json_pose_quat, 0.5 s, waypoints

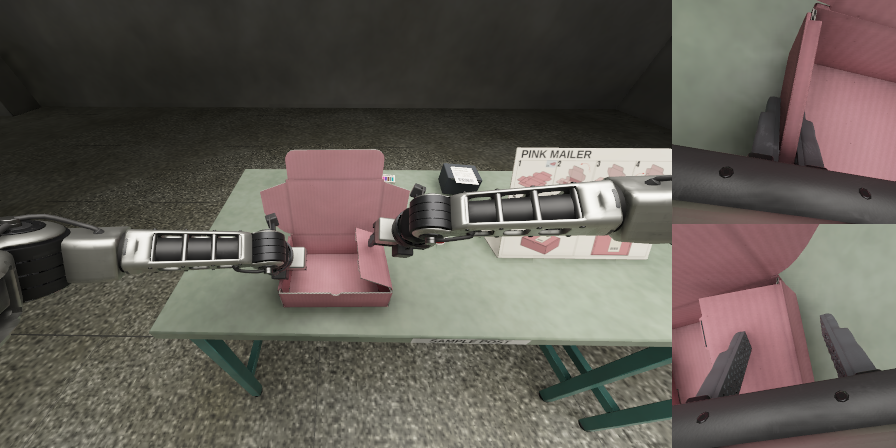R 499 -122 110, 50 12 -86, 0 -99 -14, 65. L 499 124 27, 49 0 -87, 0 -100 0, 9. Base. Head 0 43. Camera 122 0 527, 73 0 -68, 0 -100 0
{"right": {"position": [0.499, -0.122, 0.110], "rotation": [0.067, -0.963, 0.020, -0.261], "gripper": 0.065}, "left": {"position": [0.499, 0.124, 0.027], "rotation": [0.001, -0.967, -0.002, -0.255], "gripper": 0.009}, "base": [0.000, 0.000, 0.000], "head": [0.000, 0.751]}

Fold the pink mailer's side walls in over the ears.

{"right": {"position": [0.499, -0.113, 0.065], "rotation": [0.044, -0.964, 0.012, -0.261], "gripper": 0.054}, "left": {"position": [0.498, 0.122, 0.023], "rotation": [-0.001, -0.966, 0.001, -0.259], "gripper": 0.000}, "head": [0.001, 0.749]}
